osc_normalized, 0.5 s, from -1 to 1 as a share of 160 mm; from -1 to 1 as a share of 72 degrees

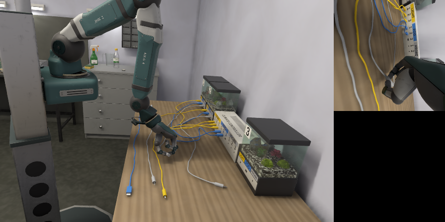R 336 -303 26, -17 -49 -85, 99 -12 -12, 0, tips 18 35 106, 19 55 109, 7 45 62. Base. Camera -91 -897 491, 53 77 -35, 84 -54 8

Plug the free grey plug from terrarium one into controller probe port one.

[0.176, 0.300, 0.058, -0.015, 0.252, 0.399, 1.00, 0.006, 0.021, -0.016, 0.003, -0.019, -0.017, 0.000, 0.006, 0.004, 0.000, 0.000, 0.000]
